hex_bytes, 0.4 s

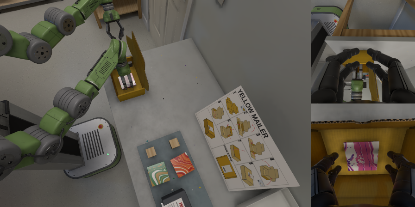R -156 838 500, 1 100 0, -34 0 94, 112, tips 18 -64 146, 18 64 147, -18 64 147, -18 -64 147. L -217 772 748, 19 82 -54, 94 0 34, 16, tips 18 16 146, 18 -16 146, -18 -16 147, -18 16 147. Base. Camera 885, 2 93 37, 100 -3 0

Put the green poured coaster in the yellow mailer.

80970445D7FB7F77631C1800800800800800800800800800800800800800800800800800800E01800800800800800800800800800800800800800800800
